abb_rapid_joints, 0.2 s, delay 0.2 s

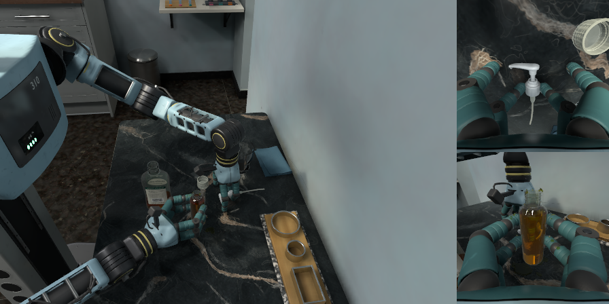R joints -4 42 -40 116 53 4 65, 452 -43 102, 71 71 -4, 71 -71 1, 30, tips 19 -23 131, 19 24 131, -19 24 131, -19 -23 131. L joints 49 11 -51 72 42 -99 -32, 529 81 22, 0 0 -100, -27 96 0, 90, tips 18 53 131, 19 -53 131, -19 -17 134, -19 17 134. Torso joints 614. Base. Camera 520 -533 717, 1 76 -65, 100 1 3
T_ROB_R: MoveAbsJ [-3.6,42.1,-39.6,116.4,53.0,3.6,65.0], vmax, fine, tool0;
T_ROB_R: g_MoveTo 30.2;
T_ROB_R: Set_thumb [18.6,-22.7,130.8];
T_ROB_R: Set_index [18.6,23.7,130.9];
T_ROB_R: Set_middle [-18.6,23.6,130.9];
T_ROB_R: Set_ring [-18.6,-22.9,130.8];
T_ROB_L: MoveAbsJ [49.0,11.5,-50.7,71.6,42.4,-98.7,-32.5], vmax, fine, tool0;
T_ROB_L: g_MoveTo 90.3;
T_ROB_L: Set_thumb [18.2,53.4,130.8];
T_ROB_L: Set_index [18.6,-53.2,131.2];
T_ROB_L: Set_middle [-18.6,-17.5,133.8];
T_ROB_L: Set_ring [-18.6,17.3,134.1];
Set_torso [613.7];
Set_base [0.0,0.0,0.0];

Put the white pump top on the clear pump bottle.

T_ROB_R: MoveAbsJ [-3.6,42.1,-39.6,116.5,53.0,3.6,65.0], vmax, fine, tool0;
T_ROB_R: g_MoveTo 15.3;
T_ROB_R: Set_thumb [18.6,-5.9,124.8];
T_ROB_R: Set_index [18.6,-1.1,120.9];
T_ROB_R: Set_middle [-18.6,-0.2,121.4];
T_ROB_R: Set_ring [-18.6,0.3,121.6];
T_ROB_L: MoveAbsJ [49.9,11.8,-49.9,73.4,43.2,-101.0,-31.9], vmax, fine, tool0;
T_ROB_L: Set_thumb [18.2,53.3,130.8];
T_ROB_L: Set_index [18.6,-53.7,131.1];
T_ROB_L: Set_middle [-18.6,-2.1,129.1];
T_ROB_L: Set_ring [-18.6,1.6,129.2];
Set_base [-0.2,0.0,0.0];
